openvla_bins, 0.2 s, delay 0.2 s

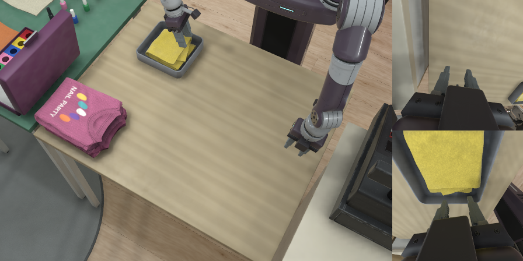R -40 -338 1567, 25 59 77, 35 -79 49, 47. L 301 50 1293, -15 39 91, -86 -51 8, 38. Base. Camera 1300, 0 -48 -88

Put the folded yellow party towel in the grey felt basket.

131 131 130 130 137 136 145 128 128 128 128 128 128 102 128 128 128
